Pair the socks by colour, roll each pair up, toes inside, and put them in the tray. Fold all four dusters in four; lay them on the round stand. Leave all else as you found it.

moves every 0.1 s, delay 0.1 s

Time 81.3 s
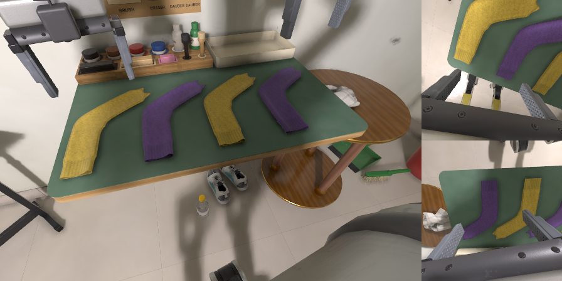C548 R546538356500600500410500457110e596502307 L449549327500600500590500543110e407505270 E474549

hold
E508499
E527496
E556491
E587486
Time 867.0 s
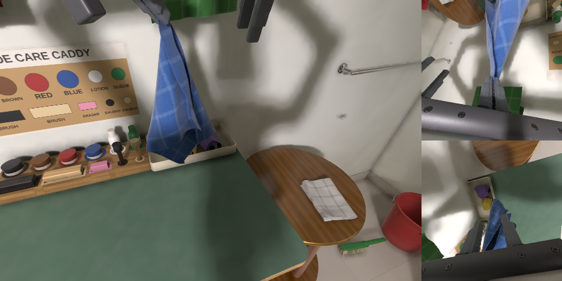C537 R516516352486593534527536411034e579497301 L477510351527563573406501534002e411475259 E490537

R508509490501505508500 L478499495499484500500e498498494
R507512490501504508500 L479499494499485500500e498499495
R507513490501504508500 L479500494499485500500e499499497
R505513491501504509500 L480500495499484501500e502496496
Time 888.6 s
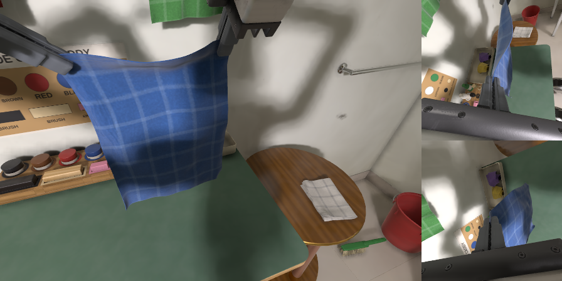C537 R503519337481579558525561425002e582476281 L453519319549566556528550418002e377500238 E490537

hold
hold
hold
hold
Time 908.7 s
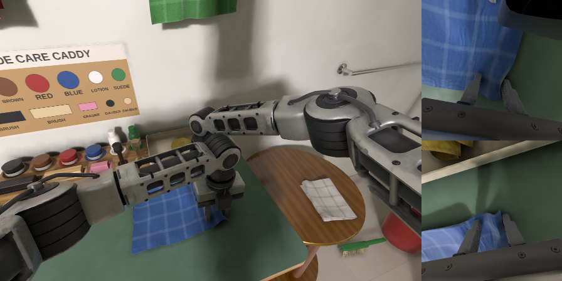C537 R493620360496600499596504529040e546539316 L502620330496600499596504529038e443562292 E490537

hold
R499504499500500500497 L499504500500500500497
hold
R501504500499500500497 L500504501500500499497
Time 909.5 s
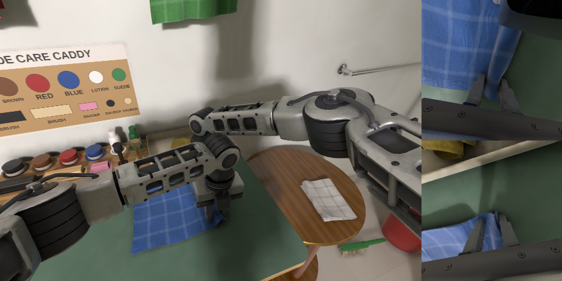C537 R492620359495600499595505529028e546539316 L501620330496600498596504529027e443562293 E490537

R499504499 L499505500
R500504499499500499497 L499505500500500499497
R499504499
R499504499500500500497 L499505500500500499497
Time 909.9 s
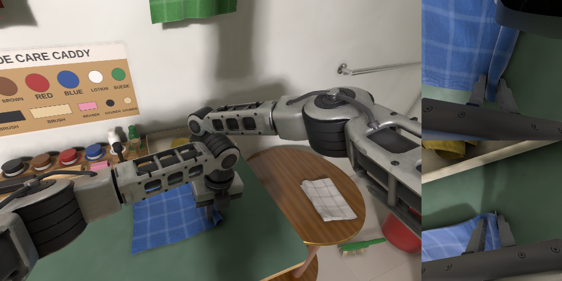C537 R492620359496600499596504529022e545539316 L501620330496600499596504529022e442561293 E490537

hold
R500504499500500500497 L499505500500499500497
R499504499 L498505500
R499504499499499499497 L498505500500500500497
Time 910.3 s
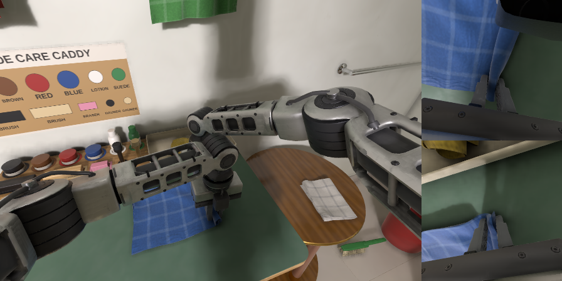C537 R491620359495600500596505529017e545539316 L501620330496600499595504530017e441562293 E490537

L498505499
R498504499500500500497 L498505499500500500497
R498504499500500500500 L497505499
R498504498500500500497 L497505499499500500497
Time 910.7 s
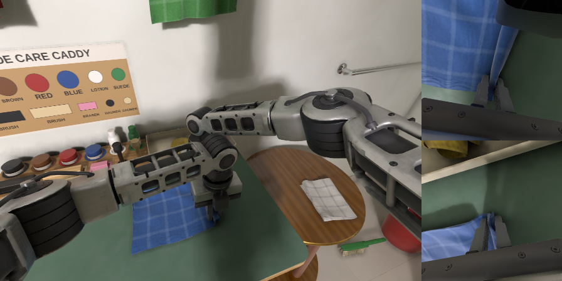C537 R491620359496600499595504530013e545539316 L500620330496600499596504529013e441562293 E490537

R497504498 L496505499
R497504498499500500497 L496505499500500500497
hold
R498504498500499500497 L497505499499500501497
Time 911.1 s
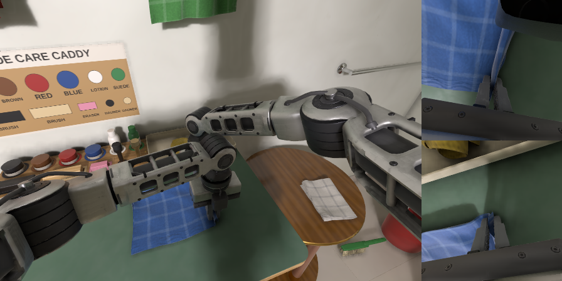C537 R491620359496600499596504529010e544539316 L500620330497600499596503529009e440562293 E490537

hold
hold
R498504499499500500500
hold
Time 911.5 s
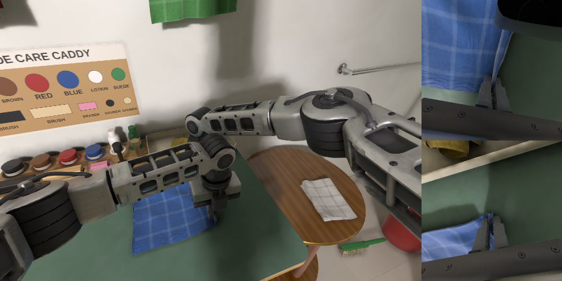C537 R491620359496600500595504530008e544539316 L500620330497600499596503529005e440562293 E490537

L497505498499499501490
hold
hold
hold
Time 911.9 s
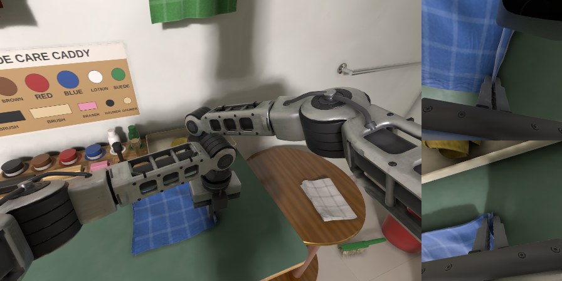C537 R491620359497600499595503530008e544539316 L500620330497600499595503530004e440562293 E490537

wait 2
R497502498 L497503498
R497500498 L496501498
R497496499 L496497498500500500500
R497492499500500499500 L497493499
R498490500 L498490499500500499500
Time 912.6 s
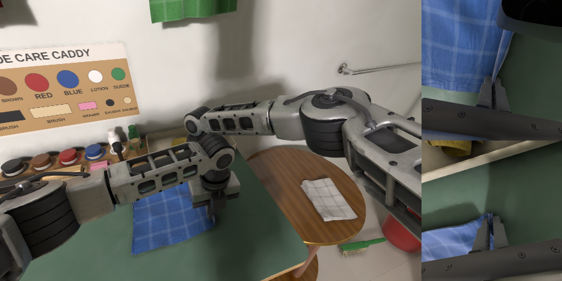C537 R490619358496600499595504530008e544539316 L499619329497600499595503530004e439562292 E490537

R498489500e499490500 L499490499
R499490500500499499500 L499490499500499499500
R498489499500499499495 L499489500
R498490499501500499500 L498489500
